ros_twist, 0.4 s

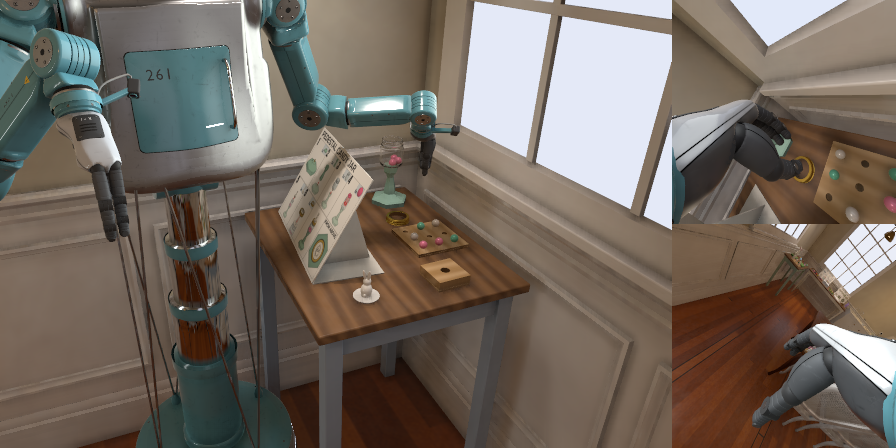R 433 -188 1212, 0 0 -100, 100 0 0, 96, tips 15 -12 123, 21 106 124, 4 106 125. L 25 663 988, 0 1 -100, 78 -62 0, 37, tips 15 -21 124, 21 -72 125, 4 -73 126. Base. Camera 1203 -237 1559, -79 41 -46, 46 89 1

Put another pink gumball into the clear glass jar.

right_twist: {linear: {x: 0.000, y: 0.000, z: 0.000}, angular: {x: 0.00, y: 0.00, z: 0.00}}
right_gripper: {position: 0.096}
right_thumb: {thumb_x: 0.000, thumb_y: 0.000, thumb_z: 0.000}
right_index: {index_x: 0.000, index_y: 0.000, index_z: 0.000}
right_middle: {middle_x: 0.000, middle_y: 0.000, middle_z: 0.000}
left_twist: {linear: {x: 0.180, y: -0.024, z: -0.131}, angular: {x: 0.00, y: 0.00, z: -0.09}}
left_gripper: {position: 0.037}
left_thumb: {thumb_x: 0.000, thumb_y: 0.000, thumb_z: 0.000}
left_index: {index_x: 0.000, index_y: 0.000, index_z: 0.000}
left_middle: {middle_x: 0.000, middle_y: 0.000, middle_z: 0.000}
cmd_vel: {linear: {x: 0.000, y: 0.000}, angular: {z: 0.000}}
